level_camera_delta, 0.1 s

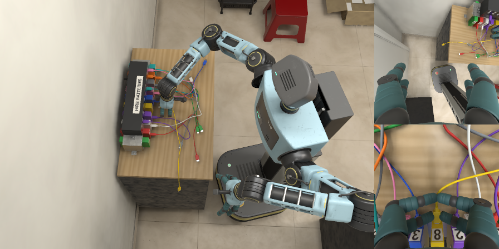R -118 1598 779, -7 100 0, -6 0 -100, 0, tips 19 -5 109, 19 7 109, -19 12 108, -19 -12 108. L 117 1281 283, -33 93 14, -1 -15 99, 112, tips 19 66 131, 19 -66 131, -19 -66 131, -19 66 131. Base. Camera 2435, -1 92 40, 100 1 0

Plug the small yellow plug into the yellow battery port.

R479521502500498501501t500504497i500492494m500493495r500507495 L500500500 B500500500
